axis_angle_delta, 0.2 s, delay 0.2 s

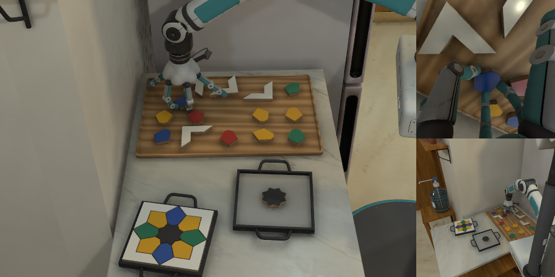R 741 -35 23, 0 0 -100, 5 100 0, 41, tips 0 -28 147, 112 -36 130, 17 23 147, -17 23 147, -113 -36 130. Base. Camera 347 1320 1138, 17 -72 -67, -98 -20 -4

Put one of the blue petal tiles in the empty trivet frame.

position: -0.6 0.6 2.6; rotation: -0.02 0.01 -1.00 2.8; gripper: 2.6; thumb: 0.0 0.2 -0.1; index: -0.6 0.2 0.5; middle: -0.1 -0.1 -0.1; ring: 0.2 -0.3 -0.2; little: 0.9 0.3 0.7
base: 0.0 0.0 0.0
